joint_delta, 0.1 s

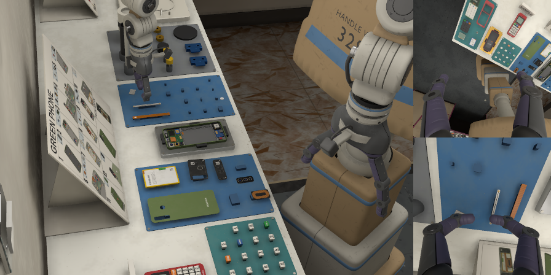R joints 39 81 -85 80 -44 1 22, 205 -599 32, -1 0 -100, 40 92 0, 24, tips 0 -21 130, 0 20 131. L joints 129 11 -107 90 -82 38 -104, 386 136 416, 0 0 -100, 0 -100 0, 126, tips 0 75 146, 0 -74 147. Torso joints 596. Base. Camera 1002 404 1096, -53 -49 -69, -72 69 6

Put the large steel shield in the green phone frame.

R482482513404502556603500t500500500i500500500 B500500500
